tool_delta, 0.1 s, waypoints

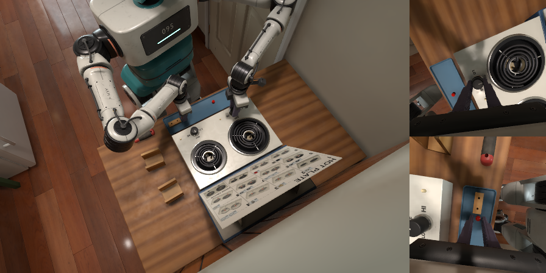R -116 1005 511, 0 100 0, -47 0 88, 24. L 114 937 503, -1 100 -2, 24 -2 -97, 31. Base. Camera 1809, -1 93 38, 100 1 0

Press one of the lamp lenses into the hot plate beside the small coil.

R499501503500500500476 L500500499500500500506
